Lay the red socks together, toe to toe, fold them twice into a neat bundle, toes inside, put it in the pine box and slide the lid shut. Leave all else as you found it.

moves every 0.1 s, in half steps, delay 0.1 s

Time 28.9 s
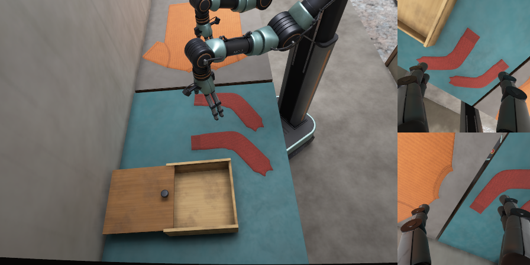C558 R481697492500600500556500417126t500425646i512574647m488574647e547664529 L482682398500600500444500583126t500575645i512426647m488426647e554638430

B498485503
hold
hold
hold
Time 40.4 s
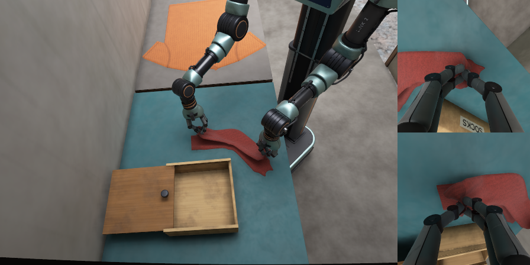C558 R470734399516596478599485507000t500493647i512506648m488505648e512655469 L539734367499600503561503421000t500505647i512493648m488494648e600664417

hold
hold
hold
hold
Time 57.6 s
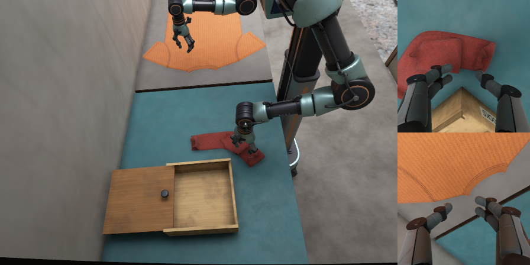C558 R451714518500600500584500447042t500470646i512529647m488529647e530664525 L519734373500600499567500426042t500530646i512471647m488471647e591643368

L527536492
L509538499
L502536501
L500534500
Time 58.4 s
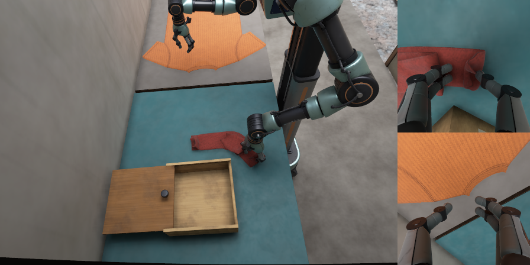C558 R451714518500600500584500447042t500470646i512529647m488529647e530664525 L526747371499600501559502419042t500530646i512471647m488471647e592644371

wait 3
Lt500495500i500505500m500505500
hold
L503500499t500495500i500505500m500505500
Lt500495500i500505500m500505500
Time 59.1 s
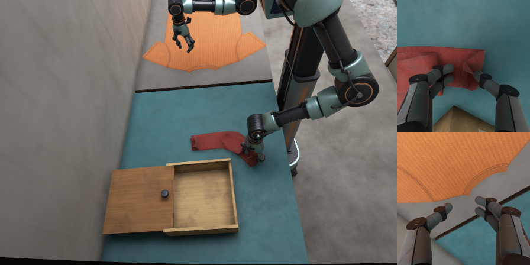C558 R451714518500600500584500447042t500470646i512529647m488529647e530664525 L526747371499600501559502419034t500526646i512475647m488475647e592644371

Lt500495500i500505500m500505500
Lt500495500i500505500m500505500
Lt500495500i500505500m500505500
Lt500495500i500505500m500505500
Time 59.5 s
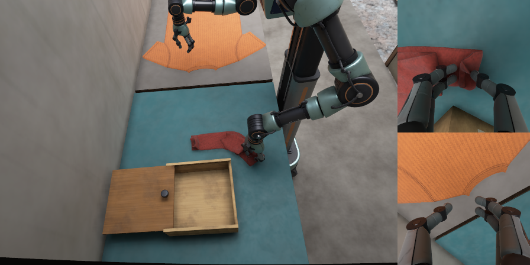C558 R451714518500600500584500447042t500470646i512529647m488529647e530664525 L526747371499600501559501419023t500520646i512480647m488481647e592644371

Lt500495500i500505500m500505500
Lt500495500i500505500m500505500
Lt500495500i500505500m500505500
Lt500495500i500505500m500506500
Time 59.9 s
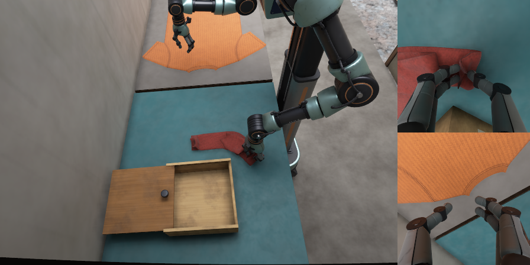C558 R451714518500600500584500447042t500470646i512529647m488529647e530664525 L526747371499600501559501419011t500514646i512486647m488486647e592644371

Lt500495500i500505500m500506500
Lt500495500i500505500m500506500
Lt500495500i500506500m500506500
Lt500494500i500506500m500506500
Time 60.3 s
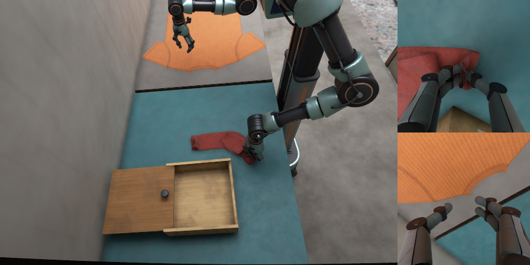C558 R451714518500600500584500447042t500470646i512529647m488529647e530664525 L526747371499600501559501419001t500510646i512491647m488492647e592644371

Lt500493499i500507499m500507499
Lt500497499i500505499m500505499
Lt500492497i500506498m500507497
Lt500490496i500508497m500509496
hold
hold
Lt500490496
hold
L503500499
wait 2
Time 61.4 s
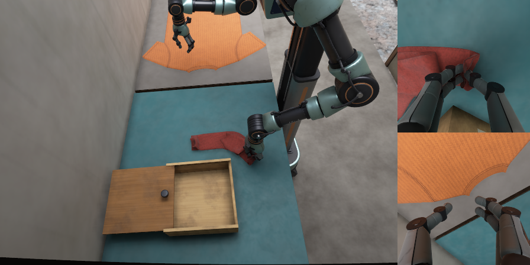C558 R451714518500600500584500447042t500470646i512529647m488529647e530664525 L526747370499600501559501419000t500508647i512494648m488494648e592644371

hold
L503500499
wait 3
L503498499
hold
hold
L502496501
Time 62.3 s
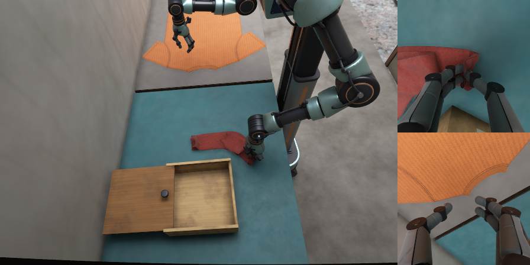C558 R451714518500600500584500447042t500470646i512529647m488529647e530664525 L526747370499600501559501419000t500508647i512494648m488494648e592643370

L501492503
L501486503
L501484503
L499486502
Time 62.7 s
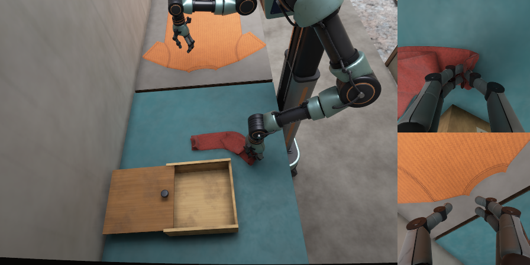C558 R451714518500600500584500447042t500470646i512529647m488529647e530664525 L526746370499600501559501419000t500508647i512494648m488494648e593642370

L499490502
hold
hold
L502498501
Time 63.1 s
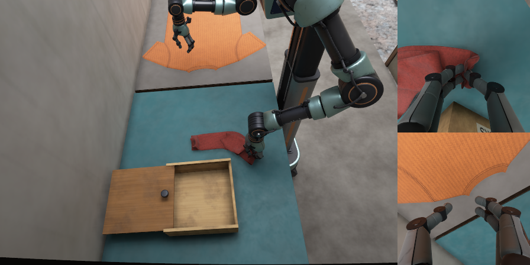C558 R451714518500600500584500447042t500470646i512529647m488529647e530664525 L526744371499600501559502419000t500508647i512494648m488494648e593641369

hold
L498490504
L493472512498500499500
L486456522493496495500
L476448535488486488500
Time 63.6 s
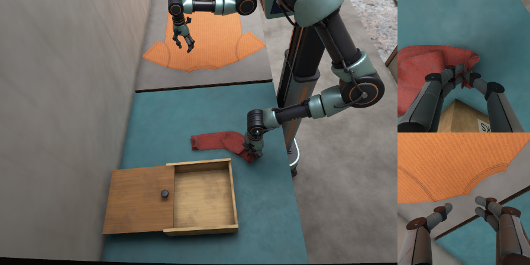C558 R451714518500600500584500447042t500470646i512529647m488529647e530664525 L525740372499600500559500419000t500508647i512494648m488494648e593641368

L464456543483480484500
L455474548481476483500
L451494549481478483500
L450516546485482485500
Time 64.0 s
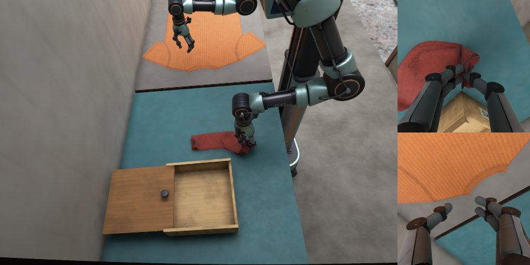C558 R451714518500600500584500447042t500470646i512529647m488529647e530664525 L518733380511599489570485430000t500508647i512494648m488494648e589650383

L452530540489488489500
L456536536491490490500
L458534532493490491500
L464528528492490492500
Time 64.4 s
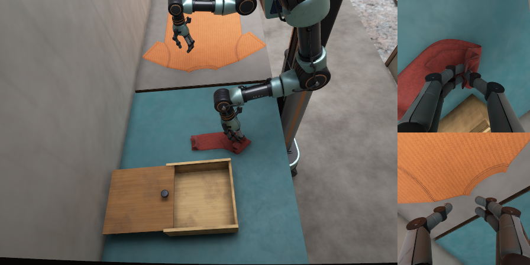C558 R451714519500600500584500447042t500470646i512529647m488529647e530664525 L508739389521596483574473438000t500508647i512494648m488494648e574661403

L475518522495494496500
L488508512
hold
hold
